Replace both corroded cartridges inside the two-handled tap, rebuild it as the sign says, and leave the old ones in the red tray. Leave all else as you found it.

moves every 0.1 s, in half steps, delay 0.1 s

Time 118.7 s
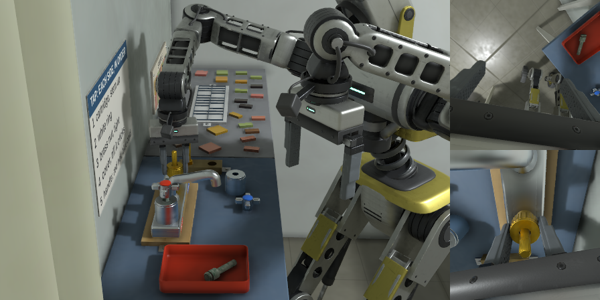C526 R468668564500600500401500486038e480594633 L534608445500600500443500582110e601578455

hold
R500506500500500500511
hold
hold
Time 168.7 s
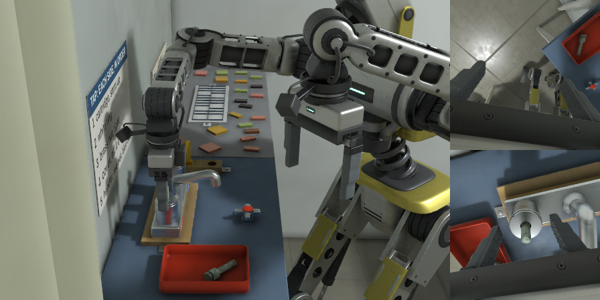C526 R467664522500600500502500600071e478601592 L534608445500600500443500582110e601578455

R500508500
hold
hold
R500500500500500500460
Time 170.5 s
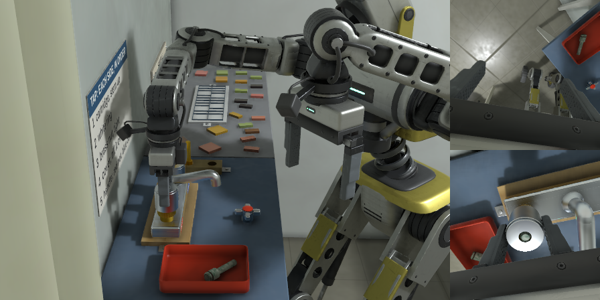C526 R467659522500600500502500600049e478599593 L534608445500600500443500582110e601578455

R501416502e510456501
R508414514
R518416531
R533442557
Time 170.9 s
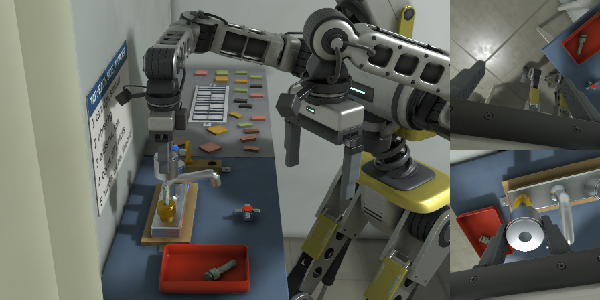C526 R468640524500600500502500600049e480590594 L534608445500600500443500582110e601578455

R548472579
R554498589
R552514590e498502593
R550534587e502510587
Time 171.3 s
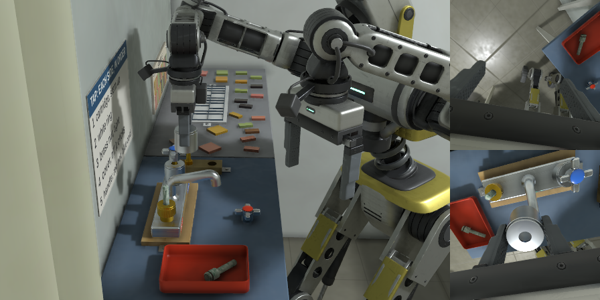C526 R479635541499600500502500600049e479587611 L534608445500600500443500582110e601578455

R549550580
R542568568
R533584557
R525594543
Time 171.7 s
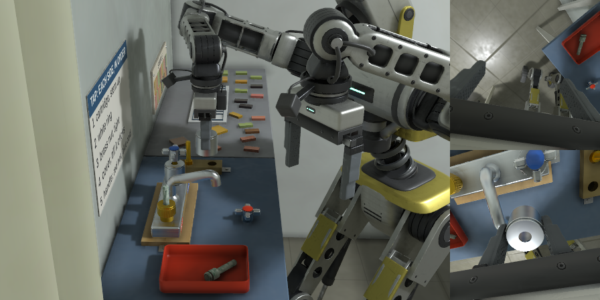C526 R488647558500600500502500600049e479591628 L534608445500600500443500582110e601578455

R519598528
R512598516e495536507
R505594509e494532501
R502570503e494526494
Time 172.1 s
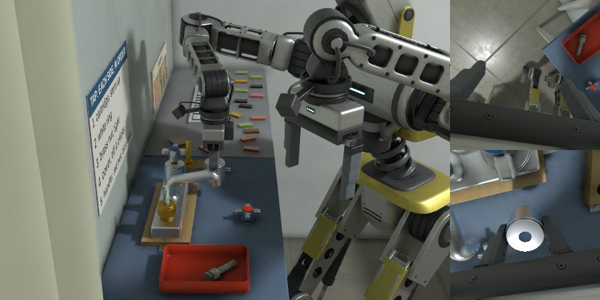C526 R492669563500600500502500600049e478600633 L534608445500600500443500582110e601578455

R501544502
R500528500
R500518500
R500508500
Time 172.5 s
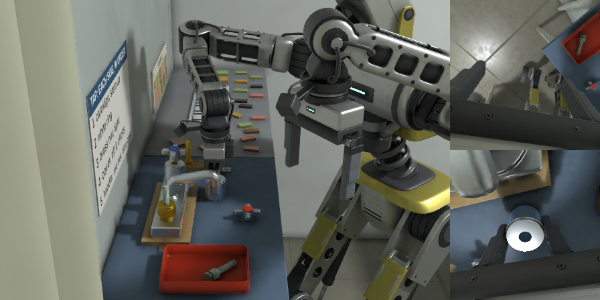C526 R492678564500600500502500600049e477605632 L534608445500600500443500582110e601578455

hold
hold
R500502500500500500523
hold
R500502500
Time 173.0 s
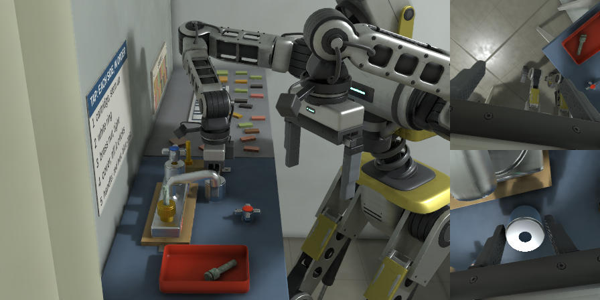C526 R492679564500600500502500600070e477605632 L534608445500600500443500582110e601578455

hold
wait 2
R500466500
R500434500500506500500
R499432498500544500500
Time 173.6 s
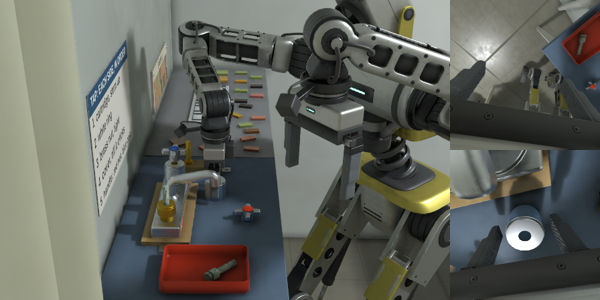C526 R492676564500600500502500600072e478604632 L534608445500600500443500582110e601578455

R497446495500584500500e504472500
R494452490500600500500e503472494
R491452484500604500487e501474495
R487454477498606501500e501474486
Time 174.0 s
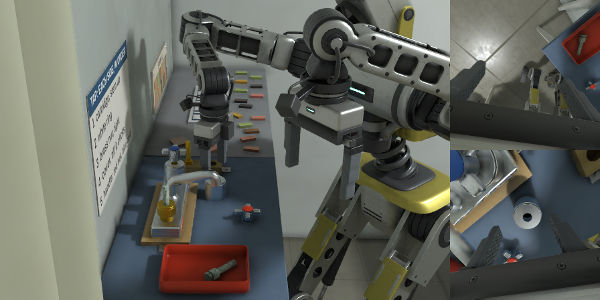C526 R491663563500600500551500586072e479598633 L534608445500600500443500582110e601578455

R484458472500604500500e500472477
R480464465500604500500e499474470
R476468463500604500500e500474468
R475474461500604500500
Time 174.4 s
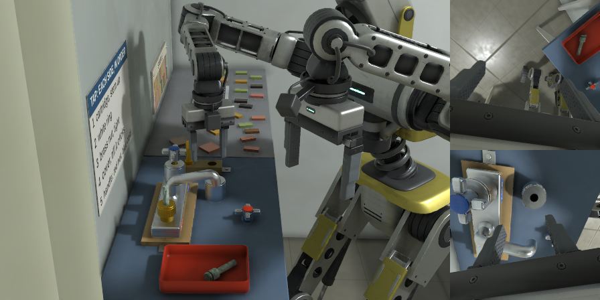C526 R488654557500600500597500523059e479592628 L534608445500600500443500582110e601578455

R475480457500606500500
R474486455498606501500
R472488456499604503500
R472492456500604500500e504482454
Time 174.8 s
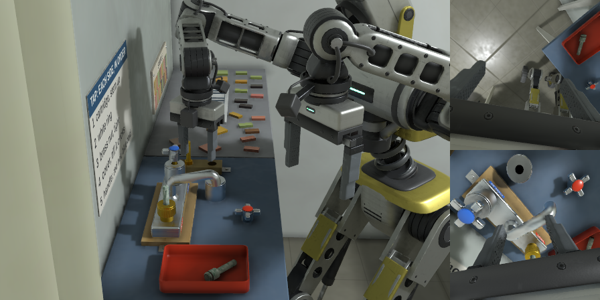C526 R482649547500600500584500446059e479588619 L534608445500600500443500582110e601578455

R473494453500604500500e507478452
R473496453499604503500
R473498453499604503500
R471502454498604501500
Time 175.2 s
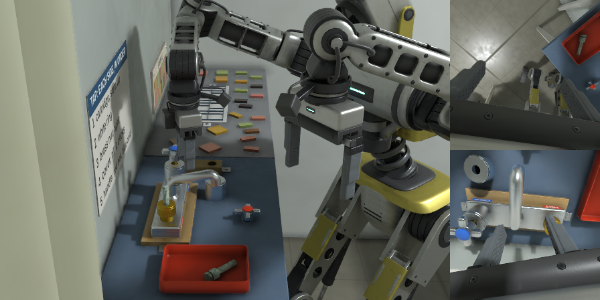C526 R476647537500600500521500402059e480584608 L534608445500600500443500582110e601578455

R471506454500604500500
R474512455500604500500
R476520458498604501500
R482532469498604501500e510500462
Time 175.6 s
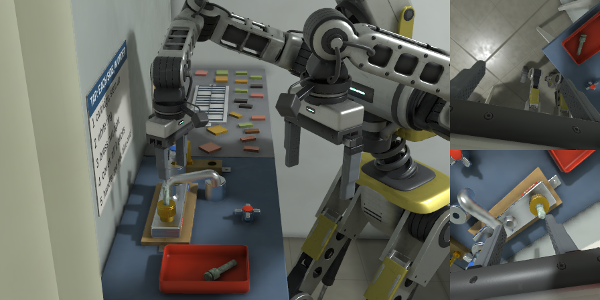C526 R470649527500600501445501417059e481584597 L534608445500600500443500582110e601578455

R488546479500598500500e507506468
R494572490500560500500
R499592498498520501500
R501568502
